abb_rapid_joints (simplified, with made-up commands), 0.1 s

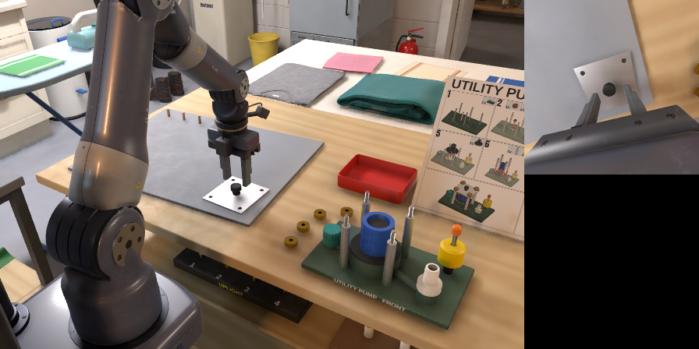R joints -7 33 96 -1 50 9, 473 47 62, 0 -1 -100, -4 -100 1, 46. Torso joints 487. Base. Camera -275 -528 651, 70 47 -53, 54 -84 -4
MoveAbsJ [-6.7,33.3,96.3,-0.6,50.2,9.1], v10, fine, tool0;
g_MoveTo 45.7;
Set_torso [486.7];
Set_base [0.0,0.0,0.0];

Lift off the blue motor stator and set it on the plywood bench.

MoveAbsJ [-2.4,29.5,96.4,-0.5,54.0,4.8], v200, fine, tool0;
